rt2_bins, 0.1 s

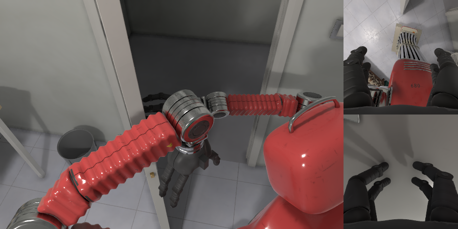R 566 106 1154, 43 89 13, -30 1 95, 46, tips 18 -31 146, 18 31 147, -18 31 146, -18 -30 146. L 246 155 1253, 0 0 -100, 20 -98 0, 126, tips 18 74 147, 18 -74 147, -18 -74 147, -18 74 147. Camera -46 340 1931, 55 -29 -78, -54 -84 -7

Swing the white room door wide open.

0 135 146 128 125 131 126 160 128 128 128 128 128 128 128 128 128 128 128 128 128 128 128 128 128 128 0 128 128 128 128 128 128 128 128 128 128 128 128
